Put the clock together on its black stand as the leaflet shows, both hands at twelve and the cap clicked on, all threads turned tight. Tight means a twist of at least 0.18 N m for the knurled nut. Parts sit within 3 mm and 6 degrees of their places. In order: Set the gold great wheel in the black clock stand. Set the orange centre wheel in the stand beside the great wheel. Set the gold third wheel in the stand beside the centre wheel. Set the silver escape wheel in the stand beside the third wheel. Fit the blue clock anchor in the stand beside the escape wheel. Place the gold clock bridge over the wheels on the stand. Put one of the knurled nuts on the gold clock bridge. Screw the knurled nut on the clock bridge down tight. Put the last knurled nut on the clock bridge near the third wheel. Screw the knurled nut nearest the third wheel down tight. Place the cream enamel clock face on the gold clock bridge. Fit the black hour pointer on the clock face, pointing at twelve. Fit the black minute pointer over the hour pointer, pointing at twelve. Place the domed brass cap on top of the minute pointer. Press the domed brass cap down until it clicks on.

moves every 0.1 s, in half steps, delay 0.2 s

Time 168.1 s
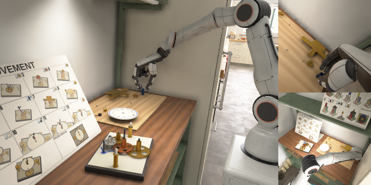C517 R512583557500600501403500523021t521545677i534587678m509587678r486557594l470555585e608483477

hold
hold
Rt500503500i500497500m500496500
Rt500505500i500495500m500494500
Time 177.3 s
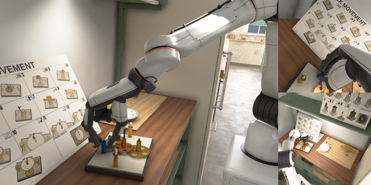C517 R481582400499600504401498512019t521546677i534587678m509587678r486557593l469556584e610478437

hold
R504486501
R504470501
R504444501
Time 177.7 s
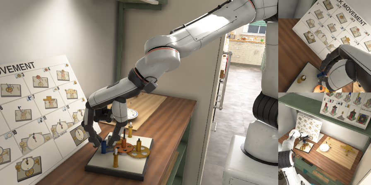C517 R481581400499600504401498512019t521546677i534587678m509587678r486557594l470555584e610478437

R505426504t500498500i500502500m500501500
R509424522t500492500i500507500m500507500
R513438543500502500500t500487500i500513500m500513500
R512466562t500484500i500516500m500516500
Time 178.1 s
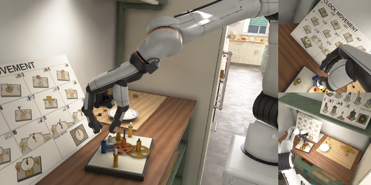C517 R481569400498600504401498512021t521545677i534588678m509588678r486557594l470555584e613477439

R515492571501504498500t500483500i500517500m500517500
R515508577t500483500i500517500m500517500
R515510577502504501500t500482500i500517500m500517500
R515508577t501482500i500517500m500517500
